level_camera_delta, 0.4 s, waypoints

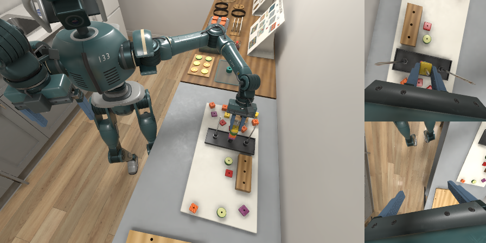R -307 367 275, 0 100 0, 98 0 18, 110. L 229 658 436, -10 93 -36, -96 0 28, 27. Base. Camera 1659, -1 81 58, 100 1 0

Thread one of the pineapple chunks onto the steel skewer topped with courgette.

R500500500 L500506500500500500521 B500500500
